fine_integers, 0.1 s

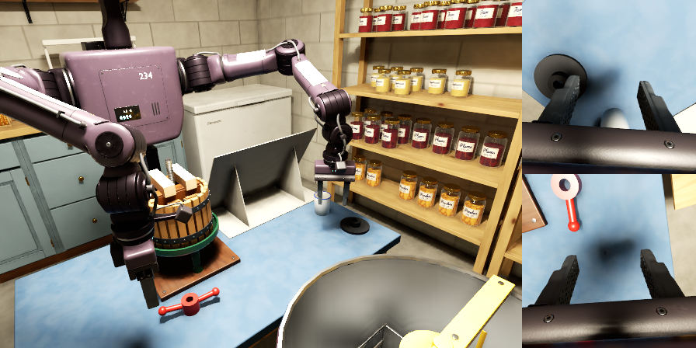R 549 -151 153, 0 0 -100, 98 -20 0, 64. L 511 401 124, -1 -1 -100, -70 -71 1, 60. Base. Camera 1048 -224 584, -75 52 -41, 59 81 -5
54926,-15051,15298,-24273,-19876,22,6401,51089,40081,12377,28957,-11891,-63,6005,0,0,0

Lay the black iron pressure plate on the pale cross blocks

54935,-15075,15260,-24265,-19868,21,6401,52567,44271,9047,28409,-13279,2,6005,0,-5,-3
